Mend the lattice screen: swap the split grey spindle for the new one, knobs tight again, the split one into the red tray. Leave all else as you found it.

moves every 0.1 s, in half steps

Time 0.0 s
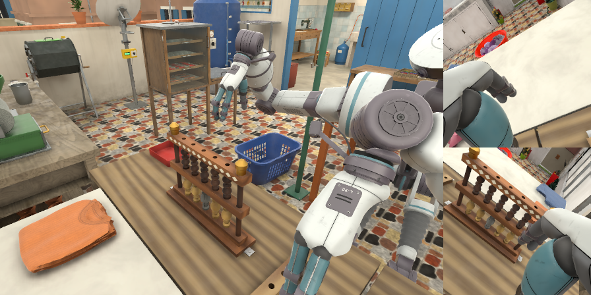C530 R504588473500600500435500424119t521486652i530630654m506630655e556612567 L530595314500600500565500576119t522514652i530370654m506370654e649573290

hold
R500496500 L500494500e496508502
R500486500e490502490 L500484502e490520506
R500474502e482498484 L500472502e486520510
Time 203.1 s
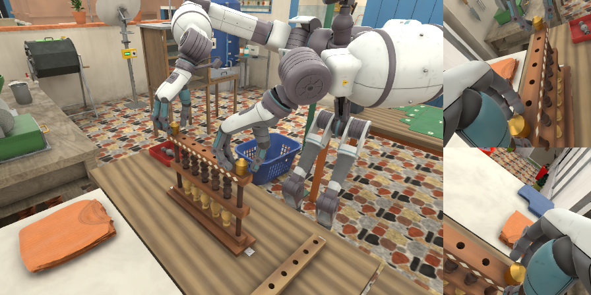C530 R456586438499600501432500426041t521527653i534588655m509588655e466508570 L506587382501600500597499475041t521473653i534412655m509412654e642522378

R498500500498436498500 L500498500500436504500e516428514
R496502500498438498500 L498498500498436502500
R498500500498438498500 L500500500498438500500
R498500500498438498500e494522506 L500500502498440500500e492480508
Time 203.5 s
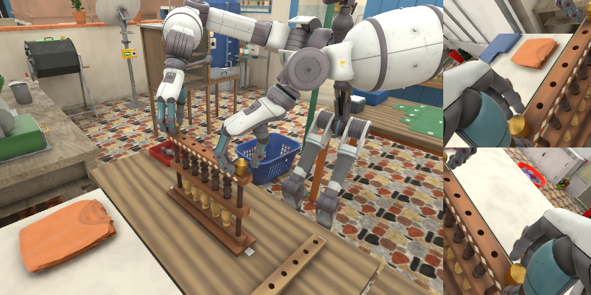C530 R456586438499600501473500404041t521527653i534588655m509588655e465514576 L506587382501600500598499522041t521473653i534412655m509412654e643507381

R498500498498438498500 L500500500498438500500e492522494
R500500496500438498500 L500502498498436502500e484540490
R500502496500438498500 L498502496498436500500e474544491
R498502498500434498500 L498502500500434500500
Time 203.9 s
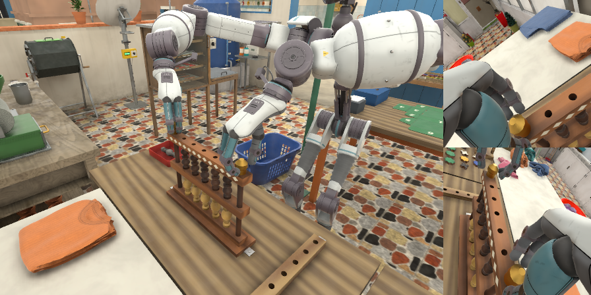C530 R456586438499600500519500402041t521527653i534588655m509588655e463521574 L506587382500600500577500563041t521473653i534412655m509412654e640514380

R498502500500426498500e491542452 L498500500498426500500
R498498500500420498500 L498496502498420498500
R500500500500410498500e500526418 L500498502498410498500
R500504498502402500500 L500502500498402498500e395488534
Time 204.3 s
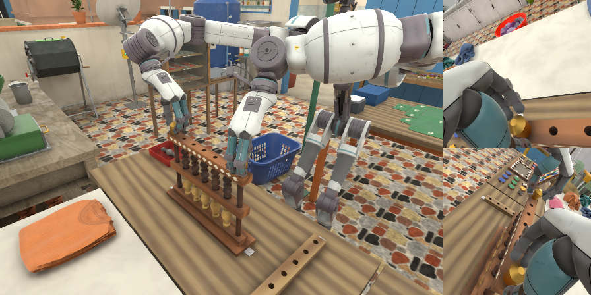C530 R455586438500600499571499429041t521527653i534588655m509588655e462529561 L506586382499600501529499596041t521473653i534412655m509412654e627512383

R500500496502396500500 L498502498498396496500e391484542
R500500496504394500500 L498500498500394496500e391496544
R500500498504394500500 L500500500498394496500e395488552
R502504498504396500500i500499500m500498500 L502502502498396496500t500499500m500501500e397474562
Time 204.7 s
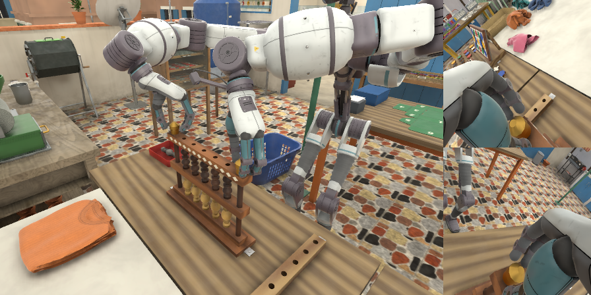C530 R455586438500600498600500499041t521527653i534588655m509588655e465531537 L506587382499600501454499589041t521473653i534412655m509412654e605510392

R502498498504418500500t500504500i500496500m500495500 L498494502498418498500t500496500i500504500m500504500e425478550
R502496500504448502500t500507500i500493500m500492500 L498494502500448498500t500492500i500507500m500507500
R502498502504474502500t500510500i500490500 L502498502500476498500t500490500i500510500m500510500
R502498500t500509500i500495500m500494499 L502498500500492498500t500491500i500505500m500505500
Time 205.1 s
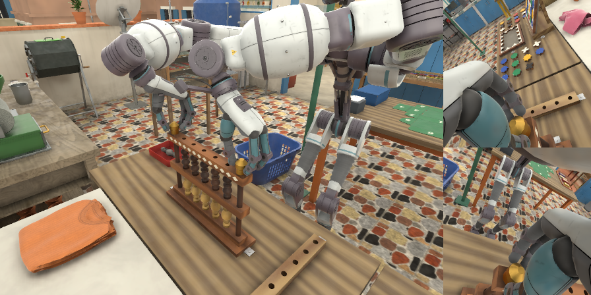C530 R455586438501600499592499540030t522532653i534583655m509582655e469531525 L506587382499600500421499562030t522468653i534417655m509417655e595509399

Rt500498500i500495500m500495500 Lt500503500i500505500m500505500
Rt501510497i499495498m499494498 Lt501490497i499504498m500504498
Rt503527491i498487495m499488494 Lt502473491i498512496m500511495
Rt504537486i498484494m499484492 Lt504457483i497518493m499517491
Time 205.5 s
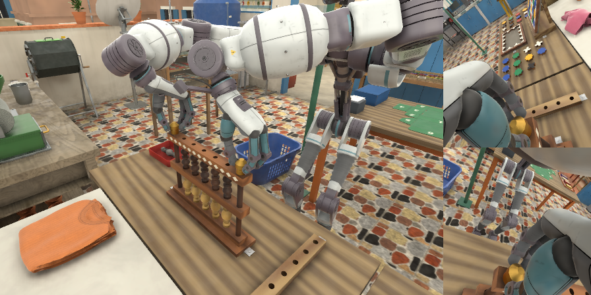C530 R456586438501600500591499541023t521534653i533578654m509578654e469531525 L506587382500600500420500561023t522466653i533422654m509423654e595509399

R500500500500530502500t504538485i498483494m499484492 L500500500500530500500t505457482i497519493
R502500500500574502500t505538485i497481494m499482492e476502565 L502500500500572500500t505457482i497520492m499519491e552466481
R502500500498598500500t505541483i496479493m499480491 L502498500500598500500
R500500502498604500500t505540484i497480493m499481492e469500611 L502500498500606500500t505460483i497520493m499518492e589472464
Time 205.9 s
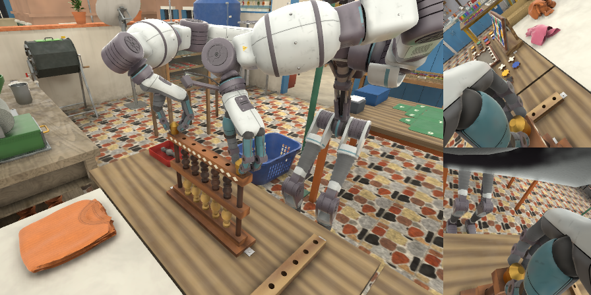C530 R455586438499600501600501499022t521535653i534578654m509577654e465531536 L506587382501600500453500588021t522464653i534422654m509423654e603504396

R500500500498606498500t505538485i497482494m499483493 L502500498500608502500t504462485i497519494
R502500500496606498500t504535487i497484494m498484493e481488626 L502500498500606502500t504465486i497517494m499516493e607496458
R502500500496602500500t504531489i497486495m499486494 L502500498502602500500t504467488m500515494e603504462
R502500500498596500500t504528491i498487496m499488495 L502502498502596500500t503469489i498515495m500514494
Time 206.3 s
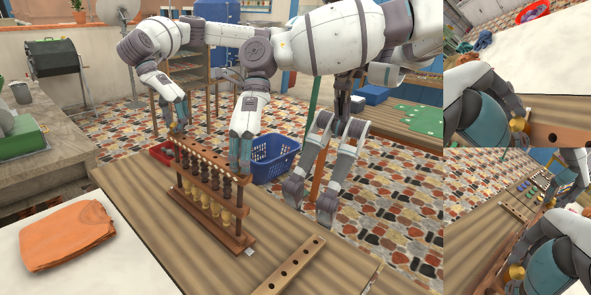C530 R455586438499600501571501430022t521535653i534578654m509577654e462528559 L506587382501600500528500596022t522464653i533422654m508423654e623502387

R502500500496588500500t503527491i498488496 L502502498502590502500t503470490m500513494e587522470
R502500500496578500500t503526492m499489496 L502502500502580502500t502471491i498514496m499513495
R502500502496572500500e509458548 L502502500502572502500t502472491m499512495e558512485
R502500500498568500500t504527491 L502502500502568502500t502474492i498513496
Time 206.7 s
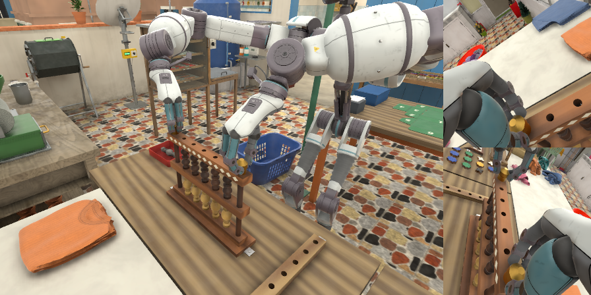C530 R455586438500600501519501402022t521535653i534578654m508577654e463521573 L506587382501600499577500564022t522464653i534422655m508422654e638506382

R502500500498564500500 L502502500502564502500t502475492m500511495e538524487
R502500500498562500500t504529490i498486495m500487494 L502502498502562502500m500512495
R502500500500562500500t504531489i498485495m500486494 L502502500502562500500
R504500500500560500500e502492496 L502502500502562500500t503474491i498514495e510536488
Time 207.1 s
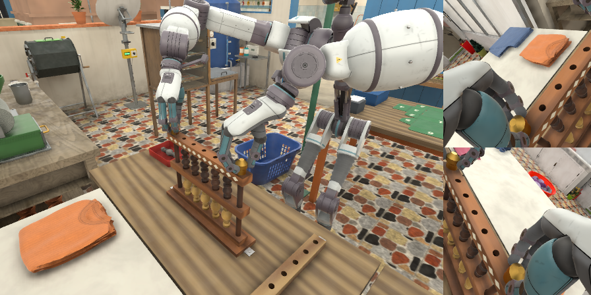C530 R455586438501600500473500404022t521535653i534578654m509578654e465512576 L506587382500600499598500522022t521464653i534422655m509422654e644512380

R504500500500560502500 L500502500502562500500
R502500500500560502500t505531489 L500502500500562500500t503472490m499513494e494548490
R504500500502564502500 L502502500500564500500t503470489i497514495m499514494
R504500500502570500500 L502502500502568500500t504469489i497515495
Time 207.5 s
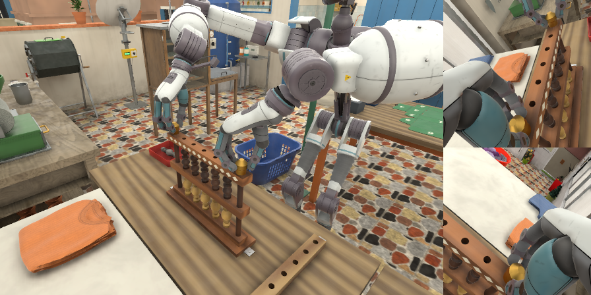C530 R455586438500600500433500425022t521536653i534578654m509578654e466510571 L506587382500600499597500476022t521464653i534422654m508422654e643522378

R502502500500574500500 L500502500502572498500t504468489i497516495m500515494e456560497
R502502500502580502500e512472426 L500502500500580498500t504468488i497517494e436548507
R502502500502588502500 L500502502500588498500
R500502498502596500500t504529490e520474396 L500502502502596498500t504469489i497516495e397528524
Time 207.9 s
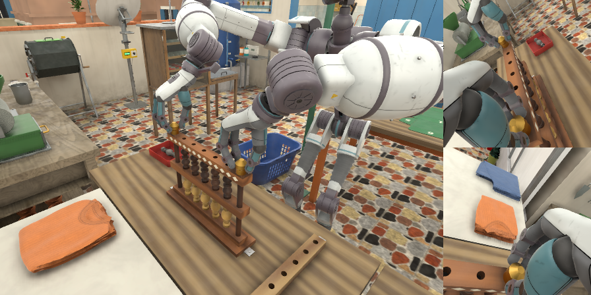C530 R455586438500600499403500475022t521536653i534578654m509578654e467506557 L506587382499600500568500426022t521464653i534422654m509422654e631534378

R500500500502602500500 L502502502500602498500t504470489m499514494
R500502500504604502500e527492387 L500502502498604498500e375506543
R500500500504606502500 L500502502498604496500t504471490i498515495
R500500498504592500500t502517495i498492497m499493497e524508413 L500500502498590496500t502484495i499509497m500508497
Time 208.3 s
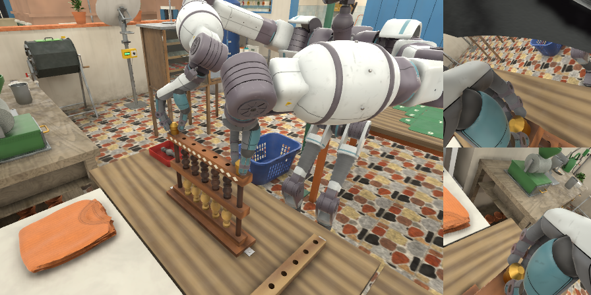C530 R456586438500600499413500549022t522535653i534578654m509578654e471504536 L506587382498600501498501400022t521464653i533422654m508422654e606536387

R500500500502562500500t500502500i500499500m500499500 L500500502498560496500t500498500i500501500m500501500
R500500500502532502500t501500500i500501500m500501500 L502500502496532496500t499500500i500499500m500499500
R500500500502514500500t501500500 Lt499500500
Rt501500500i500501500m500501500 L500502500498504498500i500499500m500499500
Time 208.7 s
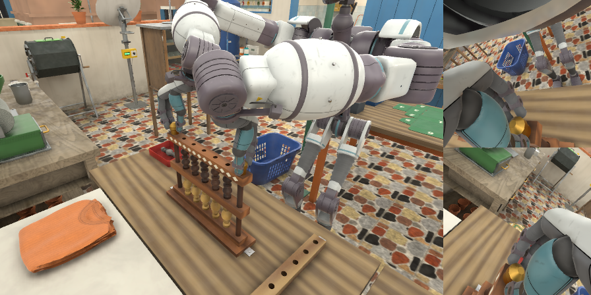C530 R456586438500600500431500573026t521533653i534579654m509579654e474506528 L506587382500600500469500405026t521467653i534421654m508421654e597536392

Ri500501500 Lt500499499i500498500m500498500
Rt501497500i500505500m500504500 Lt501503499i500495500m500495500
Rt501493500i500509500m500510500 Lt501507500i500492500m501490500
Rt500493500i499507500 Lt501507500i500493500m501493500
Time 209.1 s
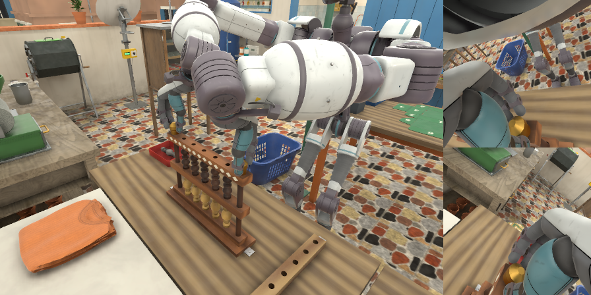C530 R456586438500600500432500573034t522530653i534585654m509584654e474506528 L506587382500600500468500405034t521470653i534416654m508415654e596536392

Rt500497500m500505500 Lt500503501
R500500500500490500500 L500500500500490500500e512490496
R500500500500452500500t500501500m500499500 L500500500500452500500t500499500
R502500500500414500500e482484572 L502498500498414500500t500499500
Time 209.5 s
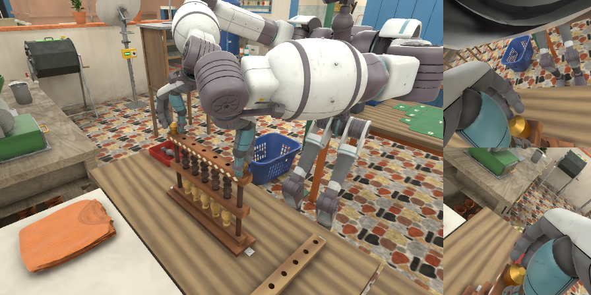C530 R455586437500600500422500562042t522527653i533588654m509589655e473505531 L505587382501600500482500402041t521473653i534412654m509412654e600535390

R504500502500398500500 L504500500500398502500e619504445
R504496502498396500500 L504496500500396504500
R502498502498394498500e475510613 L502496500502394504500e629484461
R500500502496396498500 L500498500502396504500
